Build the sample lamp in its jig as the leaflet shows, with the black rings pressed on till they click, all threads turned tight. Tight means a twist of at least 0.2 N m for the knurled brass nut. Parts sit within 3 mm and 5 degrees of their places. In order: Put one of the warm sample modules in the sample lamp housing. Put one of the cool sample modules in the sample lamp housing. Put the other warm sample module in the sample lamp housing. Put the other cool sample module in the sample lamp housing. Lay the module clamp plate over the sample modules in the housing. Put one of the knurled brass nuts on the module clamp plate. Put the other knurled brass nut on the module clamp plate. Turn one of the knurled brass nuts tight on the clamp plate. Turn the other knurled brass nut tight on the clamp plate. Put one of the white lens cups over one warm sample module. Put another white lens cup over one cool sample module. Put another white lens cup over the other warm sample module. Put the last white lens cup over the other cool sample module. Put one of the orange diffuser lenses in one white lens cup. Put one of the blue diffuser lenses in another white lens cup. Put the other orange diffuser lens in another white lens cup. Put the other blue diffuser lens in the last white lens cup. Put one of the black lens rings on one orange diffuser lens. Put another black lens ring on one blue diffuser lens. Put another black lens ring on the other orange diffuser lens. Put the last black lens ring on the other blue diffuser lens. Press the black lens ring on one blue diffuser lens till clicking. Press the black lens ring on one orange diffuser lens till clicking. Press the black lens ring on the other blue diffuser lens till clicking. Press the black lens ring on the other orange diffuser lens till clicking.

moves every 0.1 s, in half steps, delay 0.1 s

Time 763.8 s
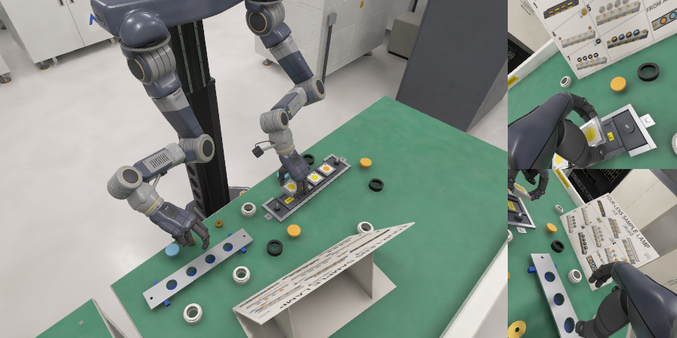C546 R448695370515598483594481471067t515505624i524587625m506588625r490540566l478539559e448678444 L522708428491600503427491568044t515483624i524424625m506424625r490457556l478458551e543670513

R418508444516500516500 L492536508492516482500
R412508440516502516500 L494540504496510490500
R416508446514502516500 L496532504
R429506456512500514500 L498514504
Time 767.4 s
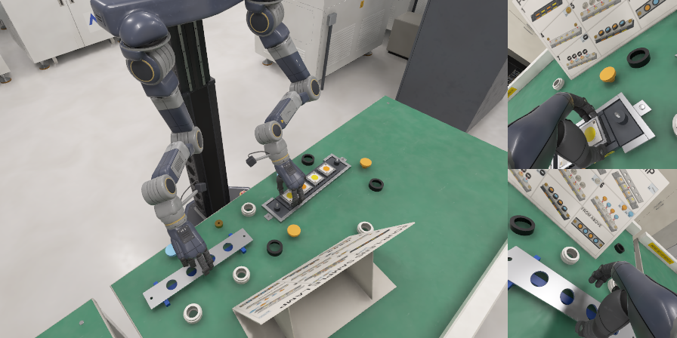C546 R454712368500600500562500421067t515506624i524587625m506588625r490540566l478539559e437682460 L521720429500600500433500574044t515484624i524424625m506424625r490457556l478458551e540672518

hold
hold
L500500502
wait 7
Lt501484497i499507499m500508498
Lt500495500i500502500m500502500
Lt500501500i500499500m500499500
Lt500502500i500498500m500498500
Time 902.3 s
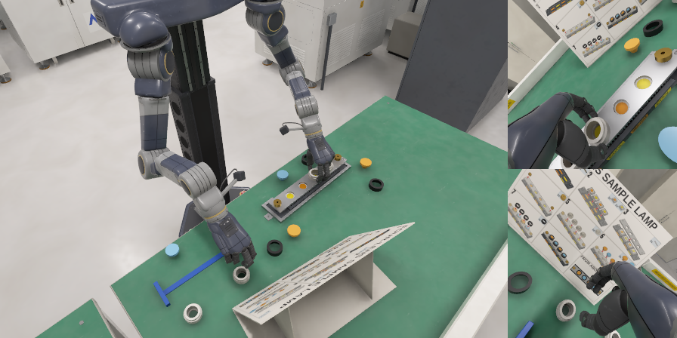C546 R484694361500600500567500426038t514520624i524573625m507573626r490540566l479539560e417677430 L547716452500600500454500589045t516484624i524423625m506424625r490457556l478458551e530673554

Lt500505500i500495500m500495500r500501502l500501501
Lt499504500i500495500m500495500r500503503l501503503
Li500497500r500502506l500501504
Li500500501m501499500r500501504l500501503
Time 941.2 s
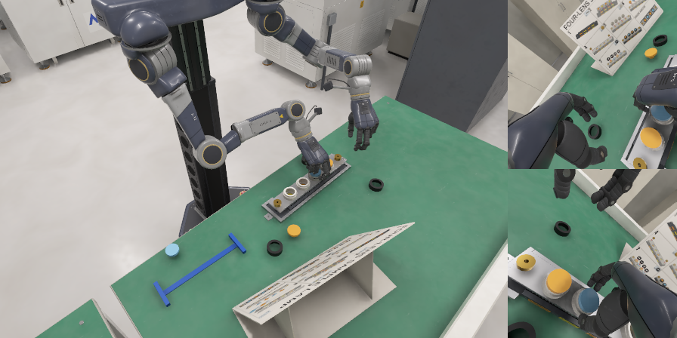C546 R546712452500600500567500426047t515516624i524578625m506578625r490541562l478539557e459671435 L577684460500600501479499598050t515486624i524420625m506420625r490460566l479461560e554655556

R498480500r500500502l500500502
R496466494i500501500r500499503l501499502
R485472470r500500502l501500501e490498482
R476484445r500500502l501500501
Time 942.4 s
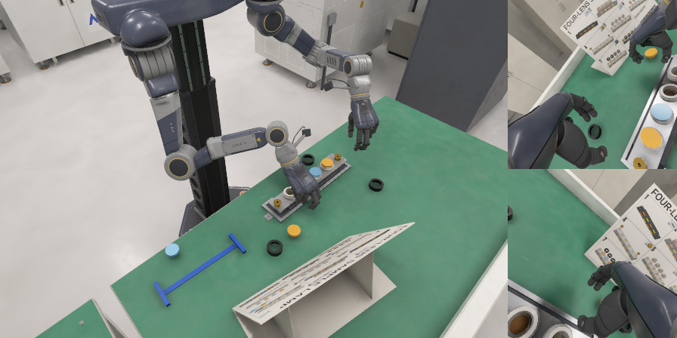C546 R530707412500600500567501426052t515513624i524581625m506580625r490540566l479539559e436676429 L577684460500600501479499598050t515486624i524420625m506420625r490460566l479461560e554655557

R468510423e472504499
R472516437e476502501
R479524455
R485526472
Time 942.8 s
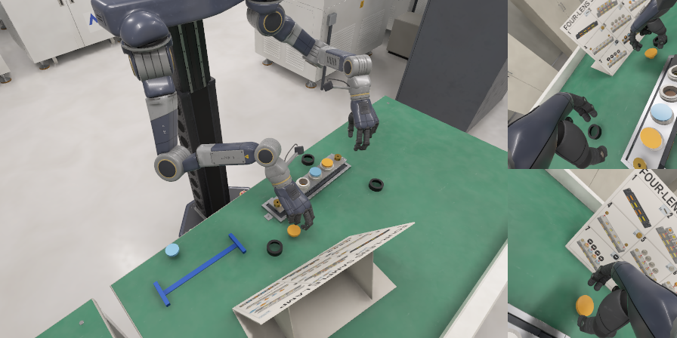C546 R524710397500600501567501426052t515513624i524581625m506580625r490540566l479539559e431677429 L577684459500600501479499598050t515486624i524420625m506420625r490460566l479461560e554655557

R492516486
hold
hold
hold
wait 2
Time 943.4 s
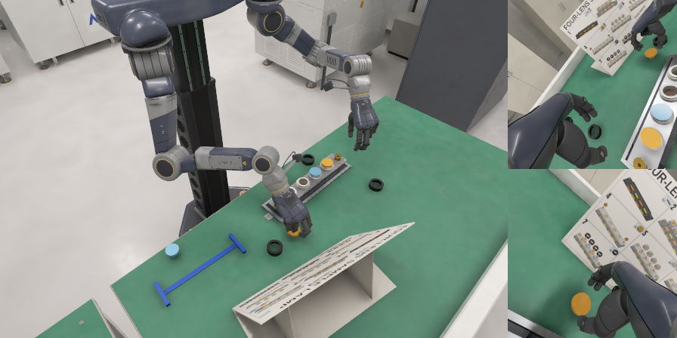C546 R523713396500600500567500426052t515513624i524581625m506580625r490540566l479539559e430677430 L577684460500600501479499598050t515486624i524420625m506420625r490460566l479461560e554655557

R500498502
hold
hold
hold
R496514500
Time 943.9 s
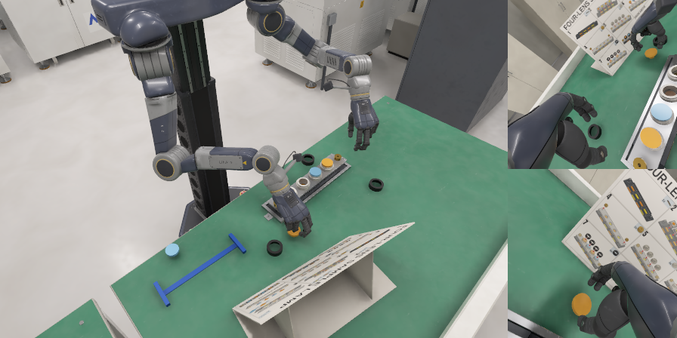C546 R524713396500600500567500426052t515513624i524581625m506580625r490540566l479539559e430677430 L577684460500600501479499598050t515486624i524420625m506420625r490460566l479461560e554655557

R496528500t500503500i500497500m500498500
R496530502t500505500r500500499
R498524500t500503500i500497500m500498500r500499500
R498514500t500506500i500497500m500497500r500500499
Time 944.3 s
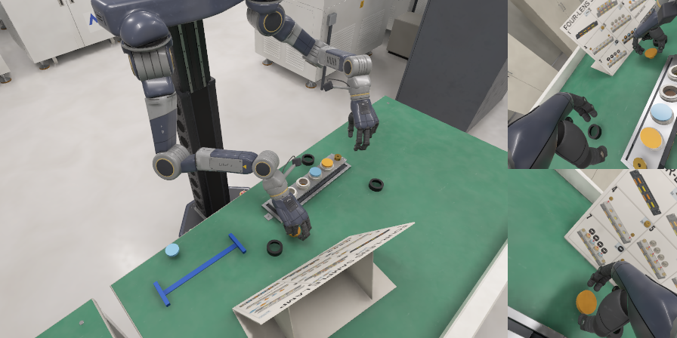C546 R524719396499600500567501426046t515517624i524578625m506578625r490540566l479539559e429678432 L577684460500600501479499598050t515486624i524420625m506420625r490460566l479461560e554655557

Rt500499500i500499500m500499500r500500501
hold
Rt500503500i500496500m500496500
Ri500495500m500495500
Ri500495500m500495500
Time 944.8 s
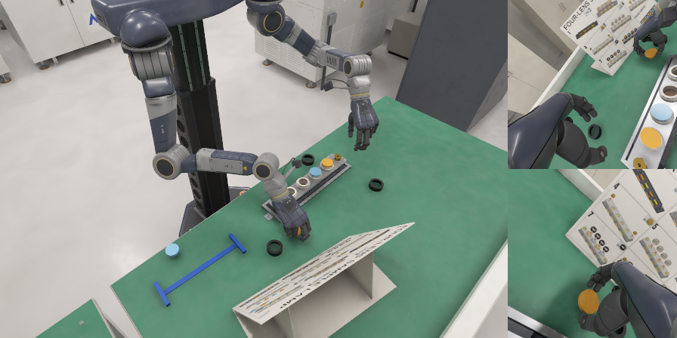C546 R524719396500600500567500426041t515519624i524574625m506575625r490540567l479539559e429678432 L577684460500600501479499598050t515486624i524420625m506420625r490460566l479461560e554655557

Rt500501500i500495500m500495500
Rt500499500i500495500m500500499
Rt500503500i500499500m500498500r500500499
Rt501511498i499498499m500496499r500500498l500500499
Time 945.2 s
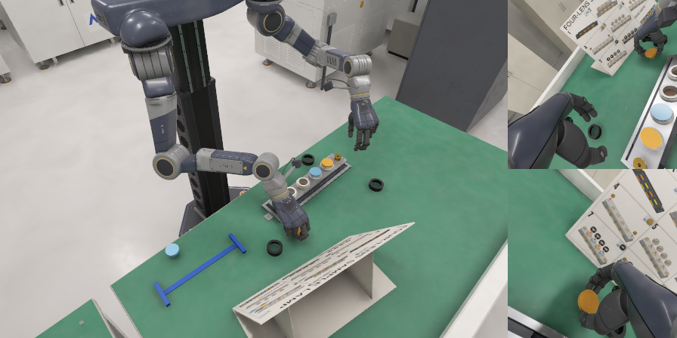C546 R524719396500600500567500426037t515519625i524570626m506572625r490540567l479539559e429678432 L577684460500600501479499598050t515486624i524420625m506420625r490460566l479461560e554655557

Rt501518496i499495498m500493498r500500497l500500497
Rt501514497i499495499m500494498r500500497
Ri499494499m500493498r500500497l501500497
Ri499493499m500492498r500500497
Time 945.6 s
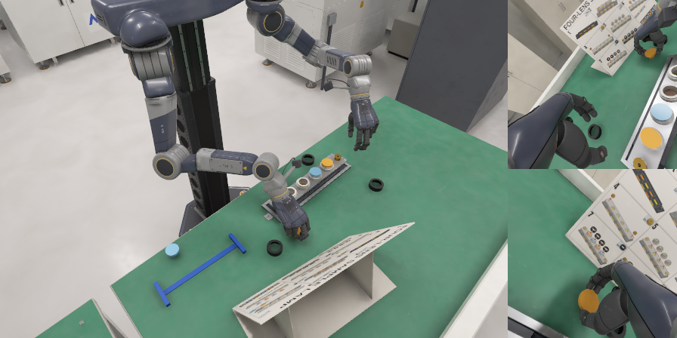C546 R524719396500600500567500426034t515522624i524571625m506572625r490540563l479539557e429678432 L577684460500600501479499598050t515486624i524420625m506420625r490460566l479461560e554655557

Rt501513498r500500497l501501498
Rr500500497l500500498
R496496500t501514497r500500497l500500498
R496480500t501515497l500500498
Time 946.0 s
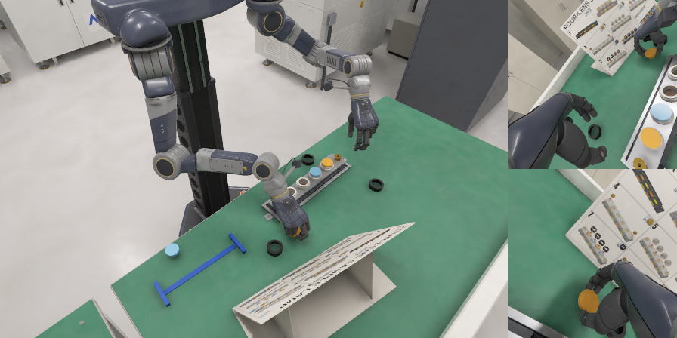C546 R524719396500600500567500426034t515521625i524570625m507571625r490540560l479540554e429678432 L577684460500600501479499598050t515486624i524420625m506420625r490460566l479461560e554655557

R498460502m499492497r500501498l500501498
R500442506t501516496i499493498
R502434518l500501499
R509446548r499501499l500501499e516494486
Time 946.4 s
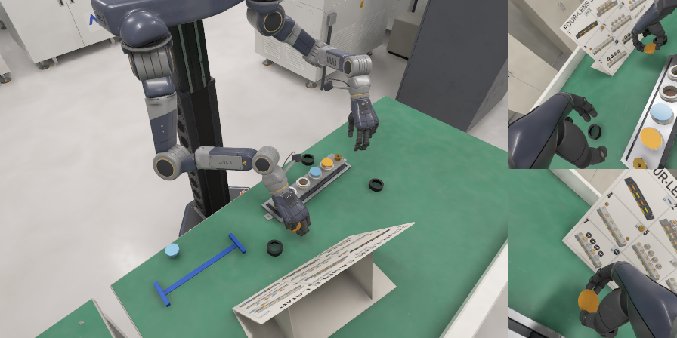C546 R524709397500600500567500426034t515522624i524570625m506571625r491541558l479541552e431677430 L577684460500600501479499598050t515486624i524420625m506420625r490460566l479461560e554655557

R516464578e520496493
R521478593t501518496i499492498m500491497r499501499e524498501
R523490597r500502499e528498505
R521498595e532498505
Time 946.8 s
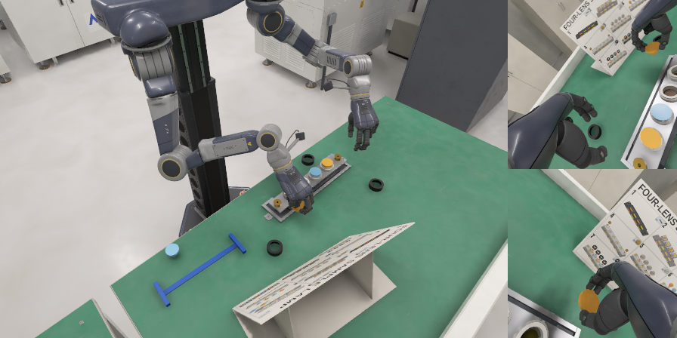C546 R528702414500600500567500426034t515522624i524570625m506571625r490542557l478541551e436676430 L577684460500600501479499598050t515486624i524420625m506420625r490460566l479461560e554655557

R521500593e534496503
R518504588e536494505
R516506576e532494505
R512510560e526496505
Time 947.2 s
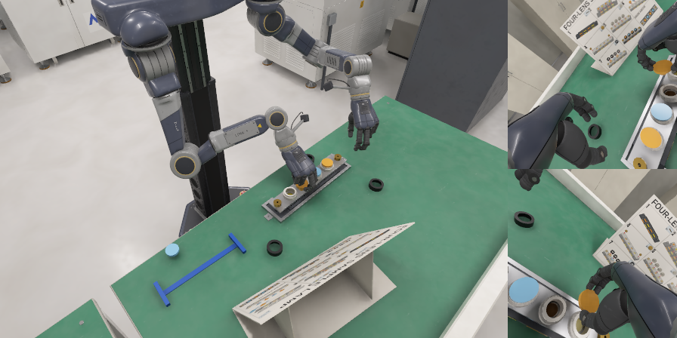C546 R533703434500600500567500426034t515522624i524570625m506571625r490543556l478542551e444675431 L577684460500600501479499598050t515486624i524420625m506420625r490460566l479461560e554655556

R507514542
R503510522
R498502506500498498500
hold
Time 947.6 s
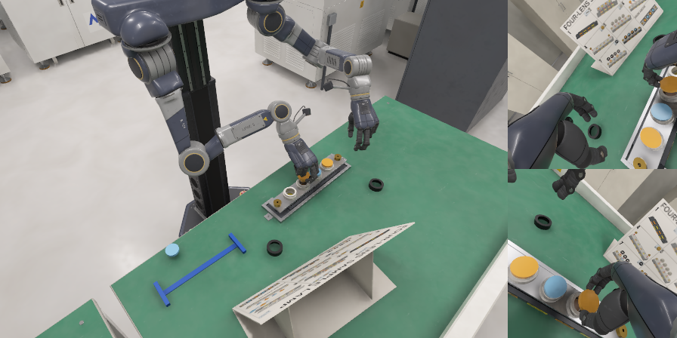C546 R535705442500600500567500426034t515522624i524570625m506571625r490543556l478541551e446675432 L577684460500600501479499598050t515486624i524420625m506420625r490460566l479461560e554655556

hold
hold
hold
R500502498
R500506498500500502500
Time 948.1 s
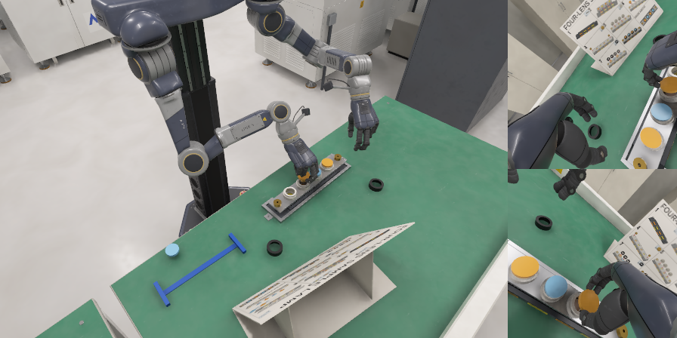C546 R535705442500600500567500426034t515522624i524570625m506571625r490543556l478541551e446675432 L577684460500600501479499598050t515486624i524420625m506420625r490460566l479461560e554655557

R500510498
R498516500t500517496i499492499
R496518500
R496518500
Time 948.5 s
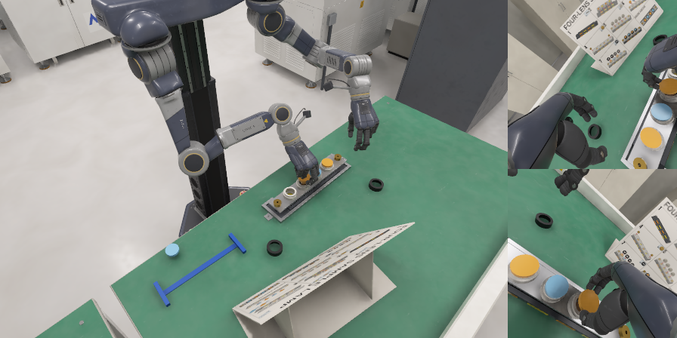C546 R535709441499600500567501426034t515522624i524570625m506571625r490543556l478541551e445676433 L577684460500600501479499598050t515486624i524420625m506420625r490460566l479461560e554655556

R498514500
R498508500
R498506500
R498504500
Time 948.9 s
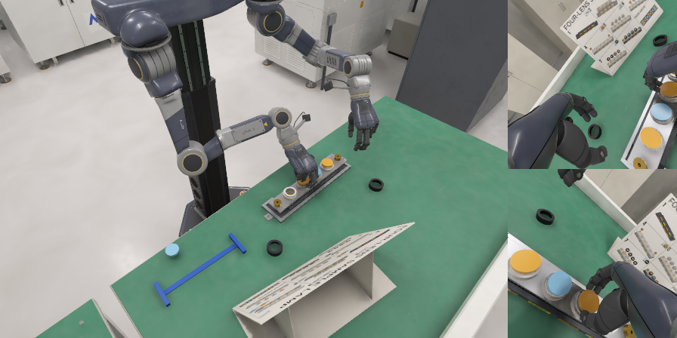C546 R535711441499600500567500426034t514522624i524570626m506571625r490543556l478541551e444676433 L577684460500600501479499598050t515486624i524420625m506420625r490460566l479461560e554655556

R496502500
hold
hold
Rt501513498i499494499m500493498
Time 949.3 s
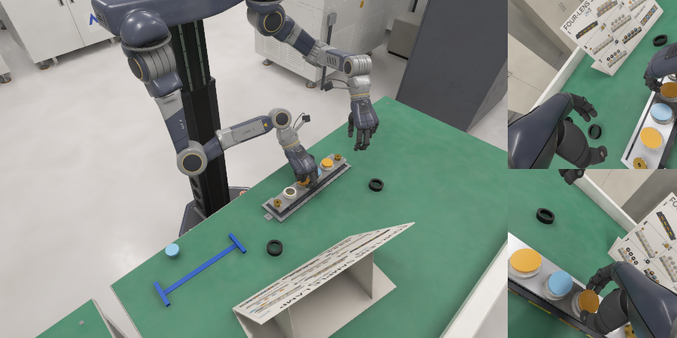C546 R535712441499600500567500426034t514522624i524570626m506571625r490543556l478542551e444676434 L577684460500600501479499598050t515486624i524420625m506420625r490460566l479461560e554655556

Rt500504499i500498499m500498499
Rt500499500i500501500m500501500
Rt500498500i500502500m500502500
Rt500497500i500504500m500503500
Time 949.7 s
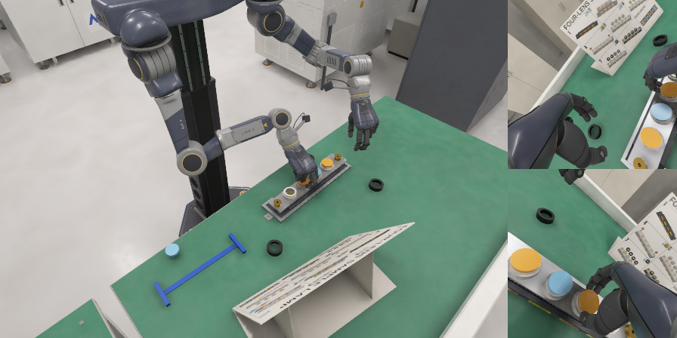C546 R535712441499600500567500426037t514519624i524571625m506572625r490543556l478541551e444676434 L577684460500600501479499598050t515486624i524420625m506420625r490460566l479461560e554655556

Rt500496500i500504500m500504500
Ri500506500m500505500r500498503l500500503
Rt501498500r500498506l500499503
Rr500499504l501498506
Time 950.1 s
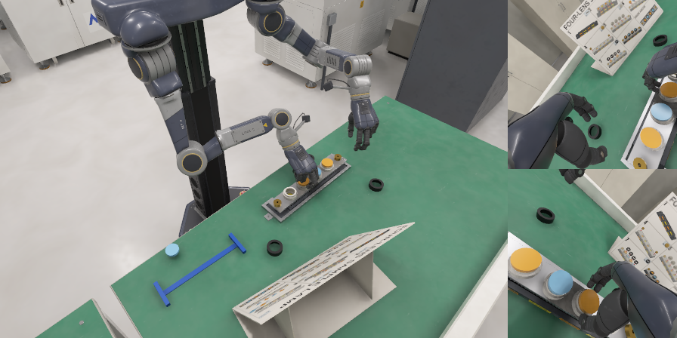C546 R535712441499600500567500426046t514516624i524577625m506577625r490541559l478541553e444676434 L577684460500600501479499598050t515486624i524420625m506420625r490460566l479461560e554655556

Rm501500500r500500502l500499503
R498494500t500498500i500502500m501502500r500500502l500500503
R498478500l500500502
R494460498500498500500r500500502
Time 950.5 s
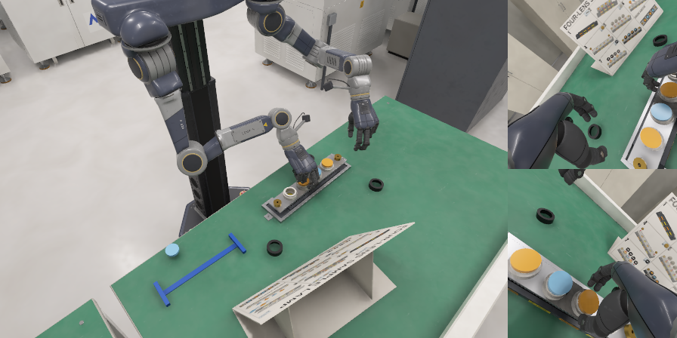C546 R535710441499600500567500426050t515515624i524579625m507579625r490541562l478540557e445676433 L577684460500600501479499598050t515486624i524420625m506420625r490460566l479461560e554655556

R476456487500486500500r500500502
R451462471500474500500r500500502l500500501e438514504
R427476460502468500500r500500502e407526535
R415488454502464500500t500499500i500501500e397534595
